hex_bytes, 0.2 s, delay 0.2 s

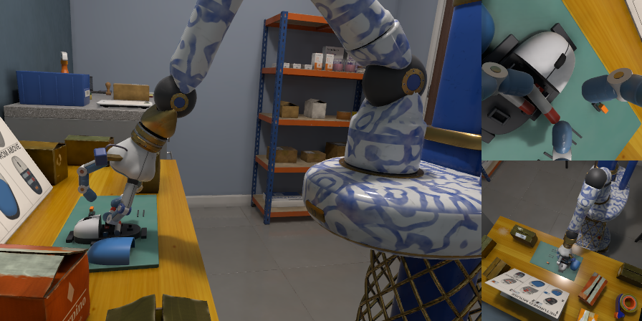R -244 254 607, -52 85 -3, -51 -29 81, 45, tips 0 -33 135, 23 13 131, -27 16 133. Base. Camera 312, 1 23 97, 100 -6 0

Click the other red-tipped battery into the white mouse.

7F37E482D80C8097EECA7800800800800800800800800800800800800
